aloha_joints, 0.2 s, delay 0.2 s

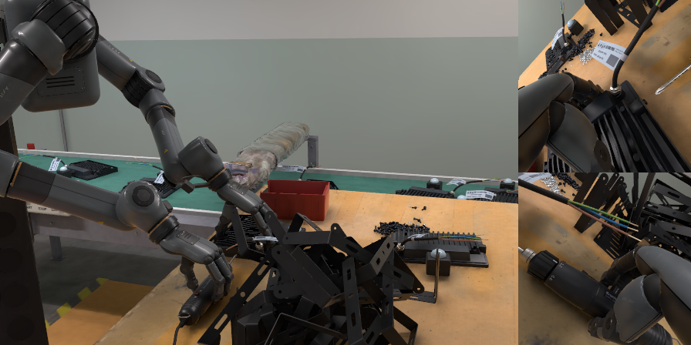R joints -54 12 1 116 -28 -32 64, 236 -446 20, 10 -9 -99, 71 -69 13, 36, tips 15 21 123, 26 72 125, 6 74 124, -15 71 122. L joints 53 -5 -99 70 13 -52 72, 397 -264 27, 6 5 -100, -72 70 -1, 96, tips 17 21 117, 30 -114 120, 6 -111 123, -18 -112 119. Torso joints 725. Camera -106 -1465 591, 39 87 -30, 91 -42 -4
[0.923, -0.079, -1.728, 1.214, 0.230, -0.915, 1.262, 1.00, 0.017, 0.021, 0.117, 0.030, -0.114, 0.120, 0.006, -0.111, 0.123, -0.018, -0.112, 0.119, -0.948, 0.207, 0.009, 2.025, -0.497, -0.557, 1.114, 0.37, 0.015, 0.021, 0.123, 0.026, 0.072, 0.125, 0.006, 0.074, 0.124, -0.015, 0.071, 0.122, 0.725]

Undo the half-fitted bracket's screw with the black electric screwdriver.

[0.919, -0.081, -1.732, 1.206, 0.236, -0.911, 1.260, 1.00, 0.017, 0.019, 0.119, 0.030, -0.107, 0.123, 0.006, -0.107, 0.124, -0.019, -0.109, 0.120, -0.947, 0.204, 0.009, 2.021, -0.499, -0.553, 1.115, 0.22, 0.019, 0.049, 0.115, 0.025, 0.054, 0.120, 0.006, 0.067, 0.122, -0.014, 0.064, 0.120, 0.725]
